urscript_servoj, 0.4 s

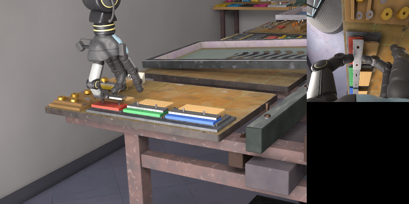R joints -5 23 11 136 -10 20 -19, 486 113 48, 1 2 -100, 74 67 2, 18, tips 0 -23 158, 30 100 174, 0 19 160, -30 101 174. Torso joints 589. Base. Camera 295 -1281 431, 21 94 -28, 97 -24 -6
servoj([-0.0798, 0.4065, 0.1879, 2.3819, -0.1669, 0.3491, -0.3304])
rq_move(224)
set_thumb([0.000, -0.023, 0.158])
set_index([0.030, 0.100, 0.174])
set_middle([0.000, 0.019, 0.160])
set_ring([-0.030, 0.101, 0.174])
set_torso([0.589])
set_base([0.000, 0.000, 0.0000])

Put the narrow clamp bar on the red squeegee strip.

servoj([-0.0893, 0.4283, 0.1771, 2.3822, -0.1755, 0.3268, -0.3226])
rq_move(249)
set_thumb([0.000, -0.020, 0.156])
set_middle([0.000, 0.014, 0.157])
set_ring([-0.030, 0.100, 0.174])
set_base([0.000, 0.000, -0.0004])
